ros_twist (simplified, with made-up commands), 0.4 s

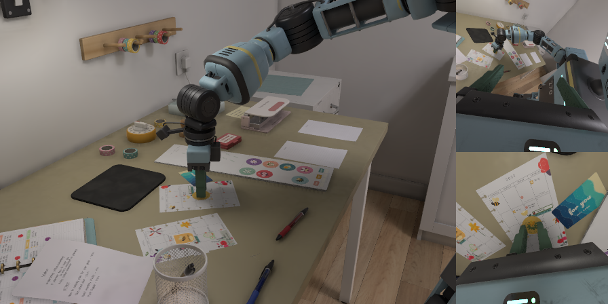R 513 -399 18, 0 0 -100, -31 -95 0, 21. L 387 92 581, -18 -87 -45, -91 -2 40, 110. Camera 718 470 527, -27 -87 -42, -95 30 0

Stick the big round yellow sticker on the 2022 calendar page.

right_twist: {linear: {x: 0.000, y: -0.001, z: -0.024}, angular: {x: 0.00, y: 0.00, z: 0.00}}
right_gripper: {position: 0.021}
left_twist: {linear: {x: 0.000, y: 0.000, z: 0.000}, angular: {x: 0.00, y: 0.00, z: 0.00}}
left_gripper: {position: 0.110}
